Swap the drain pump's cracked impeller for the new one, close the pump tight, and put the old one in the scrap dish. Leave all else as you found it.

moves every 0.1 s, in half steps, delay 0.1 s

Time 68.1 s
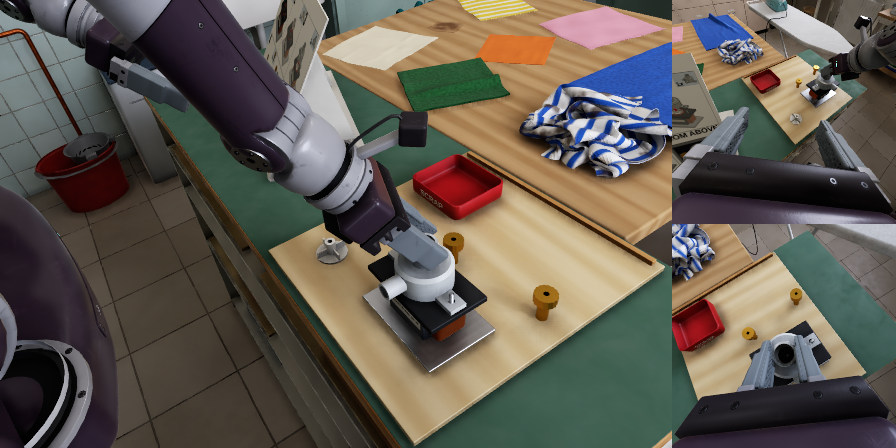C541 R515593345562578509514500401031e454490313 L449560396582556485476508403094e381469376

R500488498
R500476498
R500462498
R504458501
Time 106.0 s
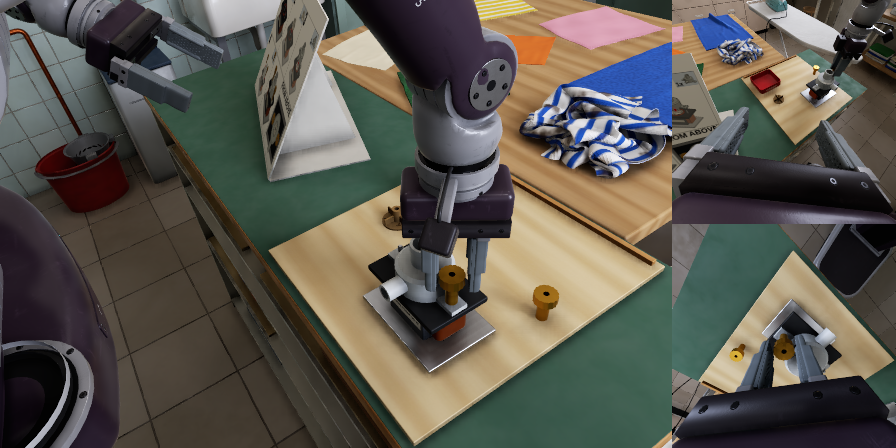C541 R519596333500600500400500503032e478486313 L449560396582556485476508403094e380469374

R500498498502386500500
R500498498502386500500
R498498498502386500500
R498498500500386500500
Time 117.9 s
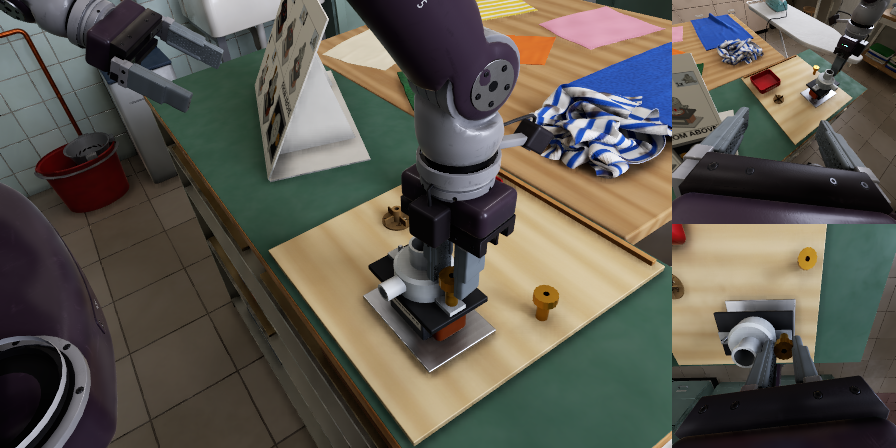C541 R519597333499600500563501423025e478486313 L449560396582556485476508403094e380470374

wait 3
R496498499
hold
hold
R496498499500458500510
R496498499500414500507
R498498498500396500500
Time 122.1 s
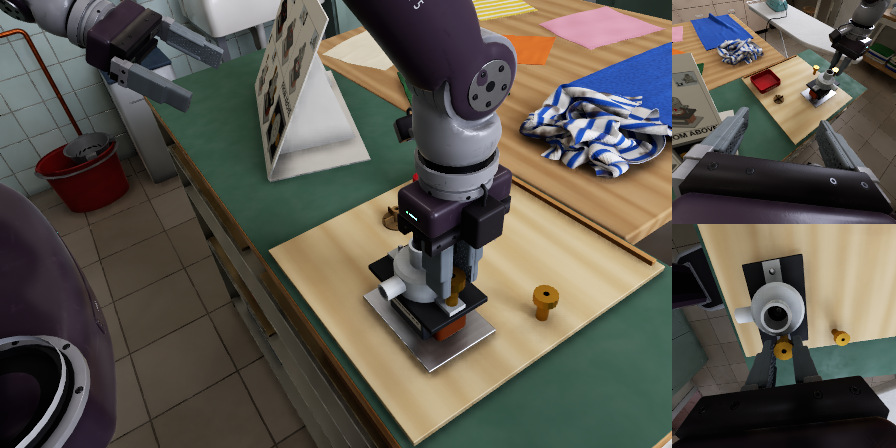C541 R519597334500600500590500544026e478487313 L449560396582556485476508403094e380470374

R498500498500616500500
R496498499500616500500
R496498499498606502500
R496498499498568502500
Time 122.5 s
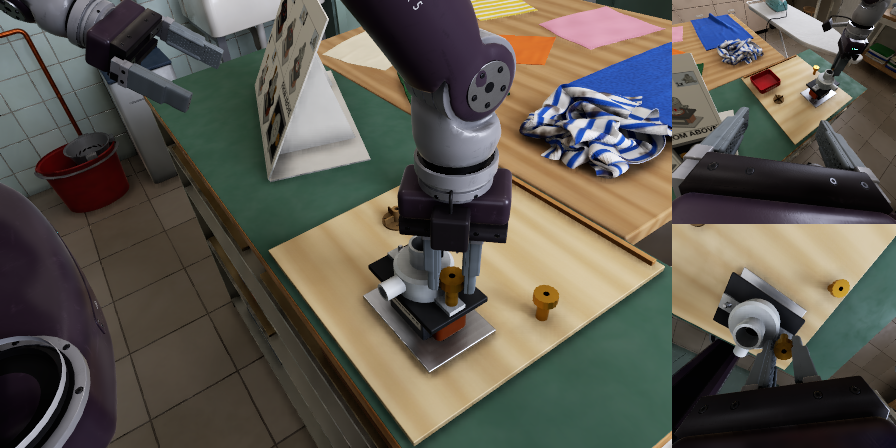C541 R519597333500600500593500463025e477487313 L449560396582556485476508403094e380470374

R498498498500528500500
hold
hold
R498498498500502500510
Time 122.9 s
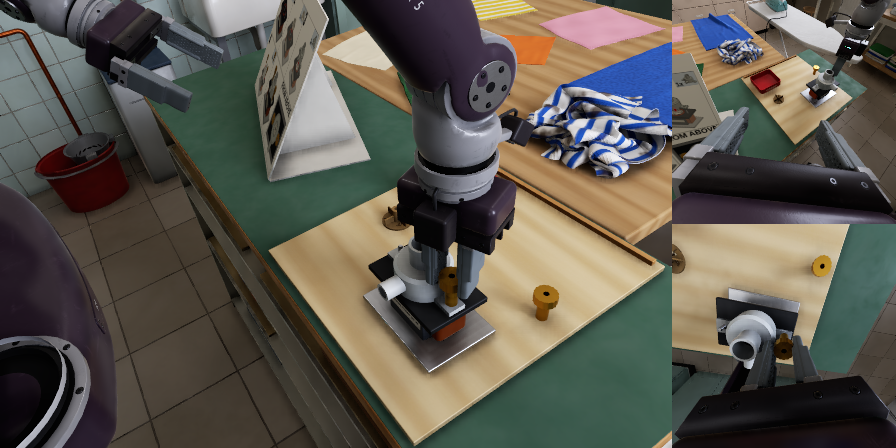C541 R519597333500600500578500438026e478487313 L449560396582556485476508403094e380470374

R498498498500502500509
hold
hold
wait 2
R498496500
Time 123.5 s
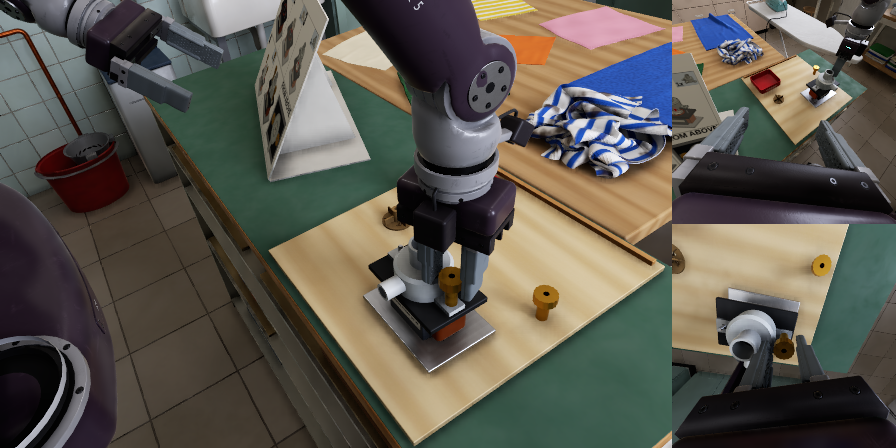C541 R519597333500600500578500438035e478487313 L449560396582556485476508403094e380470374

R498482500
R500468500500492500500
R504472499500454500500
R508484501500412500500
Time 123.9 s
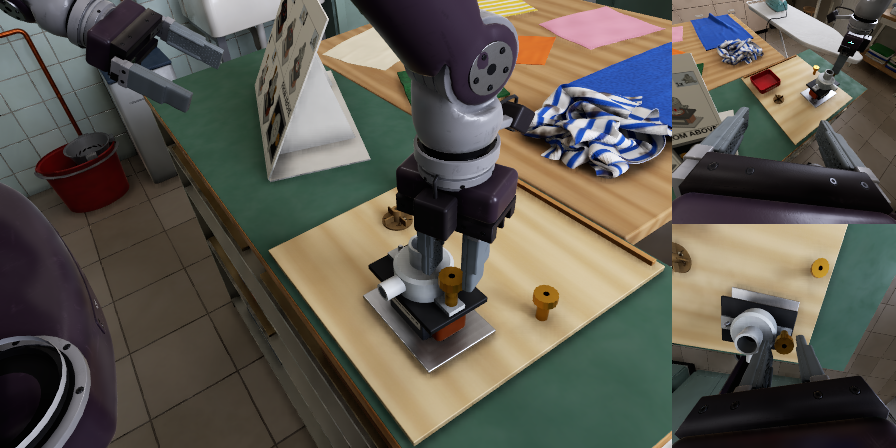C541 R519593333500600500579500439035e476485312 L449560396582556485476508403094e380470374

R517494503500390500500
R525498506500386502500
R534502507502388502500
R540504508502388500500
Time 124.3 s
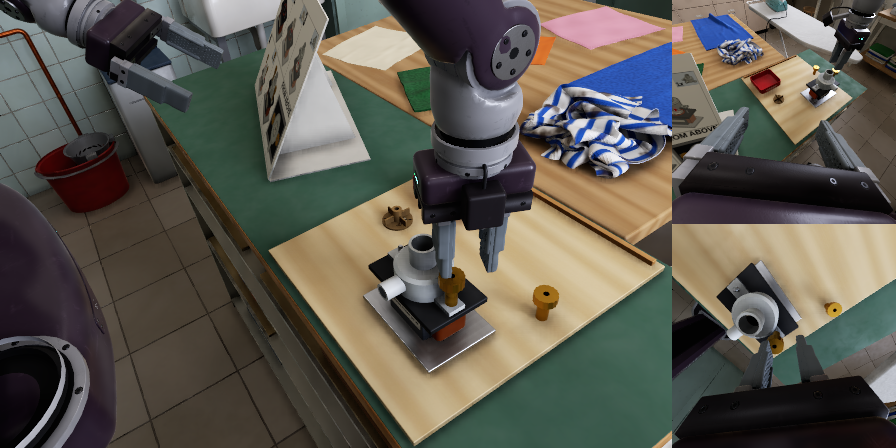C541 R523592334499600499599501517035e478486312 L449560396582556485476508403094e380470374

R544506509502386500500
R546508508502386500500
R546510508502386500500
R546514508502386498500
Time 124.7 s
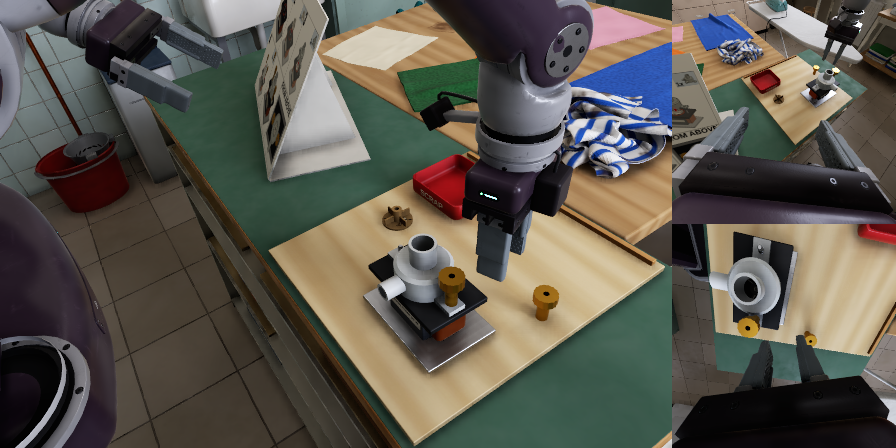C541 R533594336499600500554501584035e483491313 L449560396582556485476508403094e380470374

R544518509502386498500
R542520509502386498500
R536524508502388500500
R529526505502388500500
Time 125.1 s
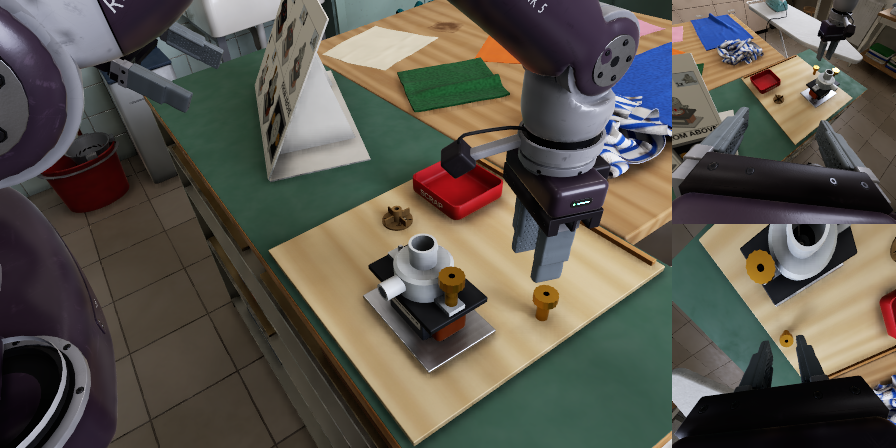C541 R543598338499600500474500597035e490499315 L449560396582556485476508403094e380470374

R521530503502388498500
R512530502502396498500
R504526501500434498500
R500520500
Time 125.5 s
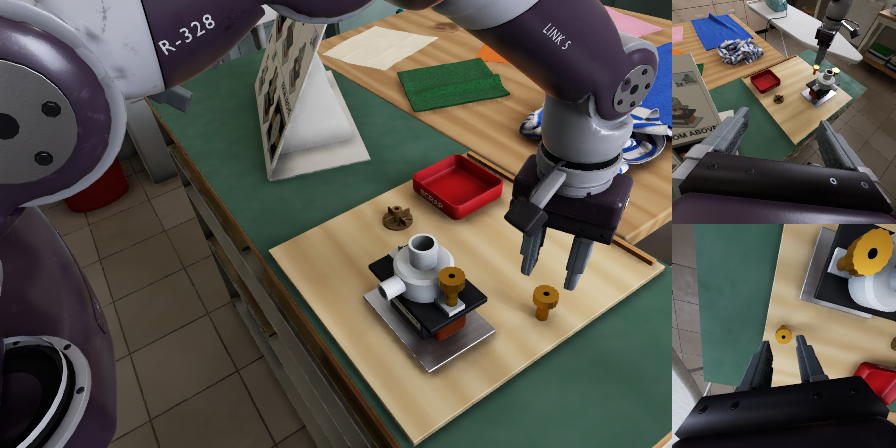C541 R547604339499600500414499552035e494507316 L449560396582556485476508403094e380470374

R498510498
R498504498
hold
R498500500
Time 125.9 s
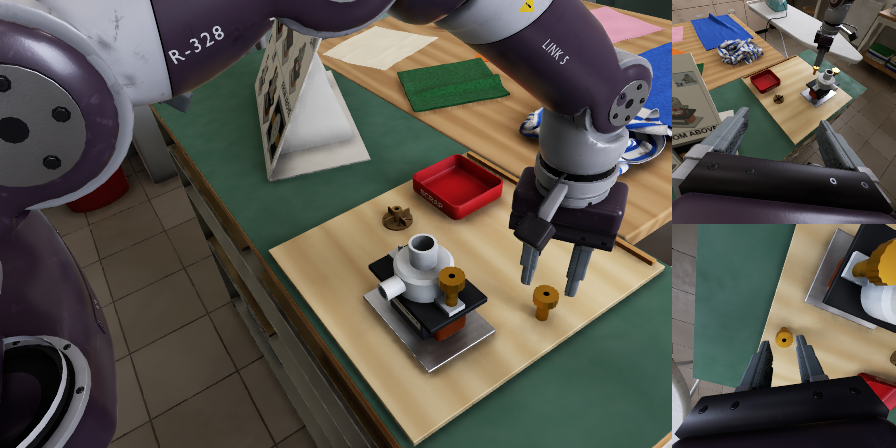C541 R547607339500600500412500548035e495509317 L449560396582556485476508403094e380470374

hold
hold
R498512498 Le494510489
R498524498
R498530498
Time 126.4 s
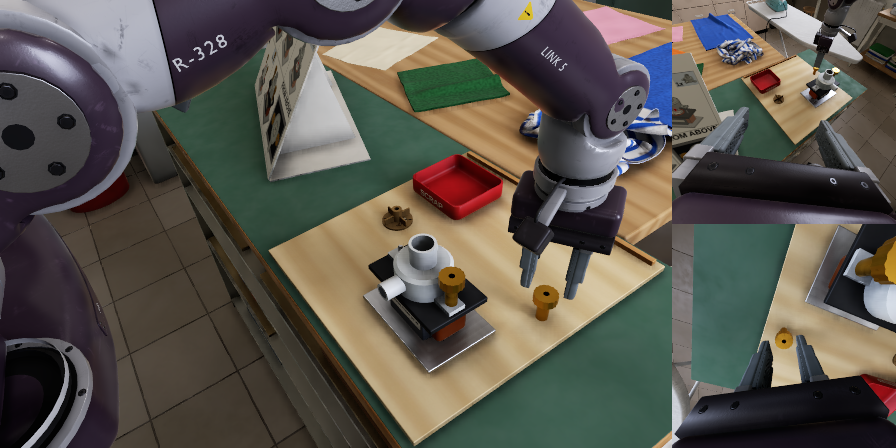C541 R547609339500600500412500548035e495510317 L449561396582556485476508403094e379470373

R498524500
R496520499
R498510500
hold
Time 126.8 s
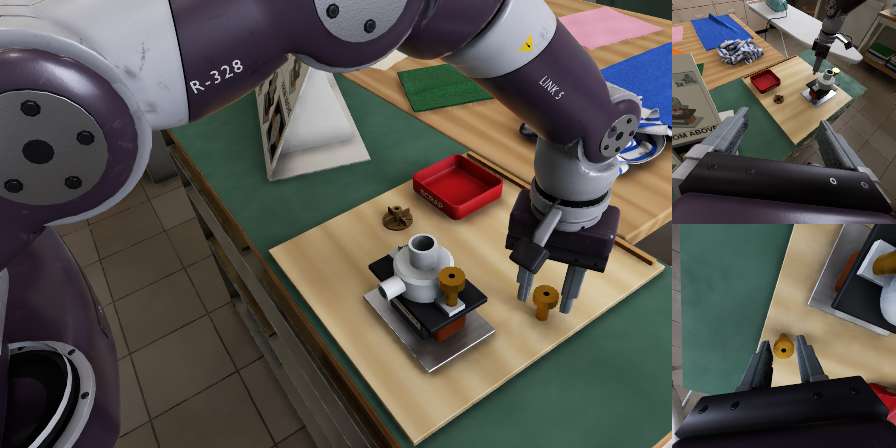C541 R547614339500600500412500548035e496514317 L449560396582556485476508403094e379471373

hold
R498498498
hold
R498498498500500500465
hold
R498498500
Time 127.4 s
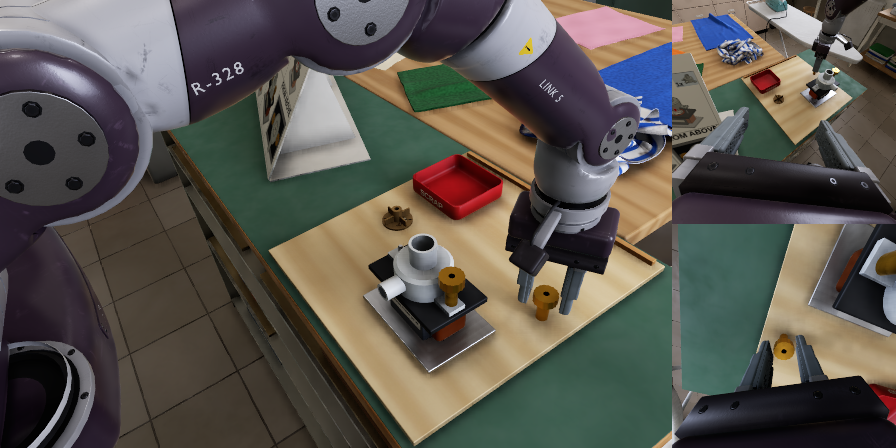C541 R547615339500600500412500548024e496514317 L449560396582556485476508403094e379471373

hold
R498496500
R498486500
R498472498502496500500
R494442501502472500500
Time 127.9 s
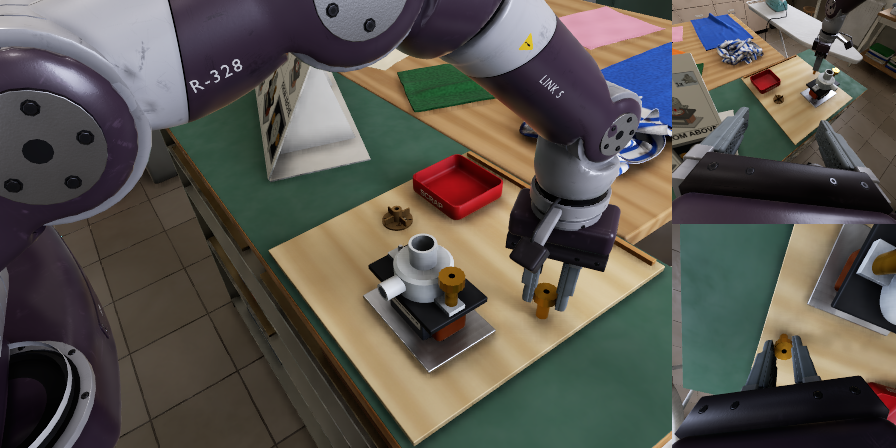C541 R547613339500600500412500548024e496514317 L449560396581556485476508403094e379471373

R488416502500446500500
R477400508500426500500
R464400512500412500500
R446406519500400500500
